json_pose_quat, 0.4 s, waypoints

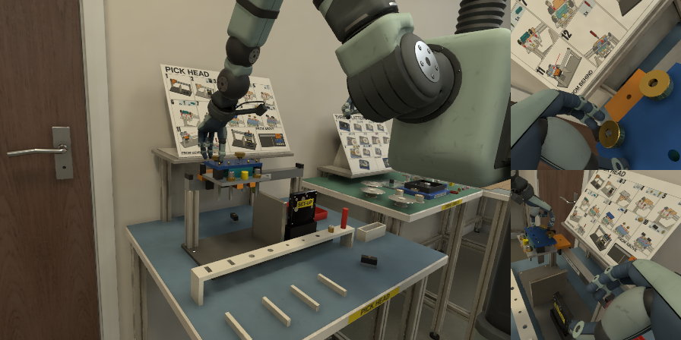R 379 -148 398, -29 49 -82, 87 50 -1, 35, tips 12 15 104, 20 63 105, 5 64 105, -9 34 55. L 483 282 276, 0 0 -100, -100 -4 0, 48, tips 14 -6 104, 20 -67 106, 5 -67 105, -9 -33 55. Base. Camera -170 629 401, 79 -58 -21, -58 -81 5
{"right": {"position": [0.379, -0.148, 0.398], "rotation": [0.264, -0.478, -0.825, -0.147], "gripper": 0.035, "thumb": [0.012, 0.015, 0.104], "index": [0.020, 0.063, 0.105], "middle": [0.005, 0.064, 0.105], "ring": [-0.009, 0.034, 0.055]}, "left": {"position": [0.483, 0.282, 0.276], "rotation": [0.001, -0.721, 0.693, -0.001], "gripper": 0.048, "thumb": [0.014, -0.006, 0.104], "index": [0.020, -0.067, 0.106], "middle": [0.005, -0.067, 0.105], "ring": [-0.009, -0.033, 0.055]}, "base": [0.000, 0.000, 0.000]}

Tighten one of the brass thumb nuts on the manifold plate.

{"right": {"position": [0.378, -0.148, 0.398], "rotation": [0.263, -0.478, -0.825, -0.147], "gripper": 0.036, "thumb": [0.013, 0.015, 0.104], "ring": [-0.009, 0.034, 0.054]}, "left": {"position": [0.478, 0.280, 0.298], "rotation": [-0.003, -0.721, 0.693, 0.001], "gripper": 0.042, "thumb": [0.013, -0.012, 0.104], "middle": [0.004, -0.067, 0.106], "ring": [-0.009, -0.033, 0.056]}}
